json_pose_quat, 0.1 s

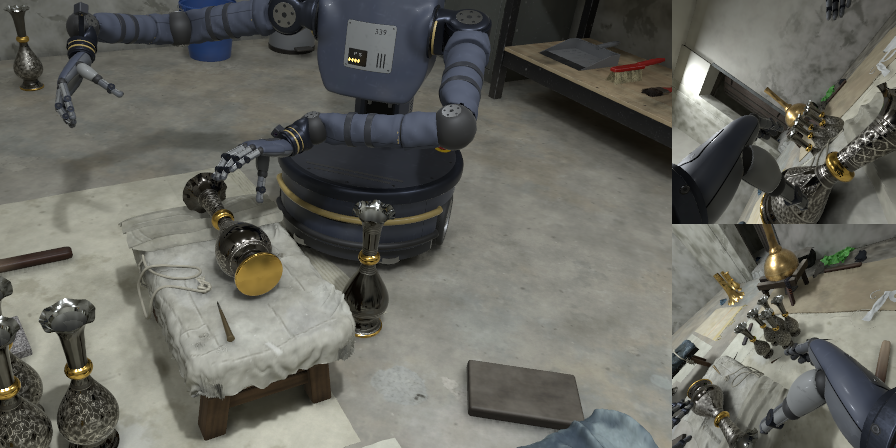R 529 -504 490, 25 81 -54, 87 -43 -24, 96, tips 15 -12 123, 21 106 124, 4 106 125, -13 107 122, -28 104 102. L 562 -143 384, 67 -15 -72, -54 56 -62, 96, tips 15 12 123, 21 -106 124, 4 -106 125, -13 -106 122, -28 -105 102. Camera 1656 392 1056, -81 -24 -53, -31 95 6
{"right": {"position": [0.529, -0.504, 0.490], "rotation": [0.338, -0.772, -0.415, -0.343], "gripper": 0.096, "thumb": [0.015, -0.012, 0.123], "index": [0.021, 0.106, 0.124], "middle": [0.004, 0.106, 0.125], "ring": [-0.013, 0.107, 0.122], "little": [-0.028, 0.104, 0.102]}, "left": {"position": [0.562, -0.143, 0.384], "rotation": [0.291, -0.406, 0.835, -0.230], "gripper": 0.096, "thumb": [0.015, 0.012, 0.123], "index": [0.021, -0.106, 0.124], "middle": [0.004, -0.106, 0.125], "ring": [-0.013, -0.106, 0.122], "little": [-0.028, -0.105, 0.102]}}

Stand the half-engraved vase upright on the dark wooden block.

{"right": {"position": [0.529, -0.504, 0.491]}, "left": {"position": [0.554, -0.135, 0.374], "rotation": [0.294, -0.399, 0.832, -0.251], "index": [0.021, -0.106, 0.125], "middle": [0.004, -0.107, 0.125]}}
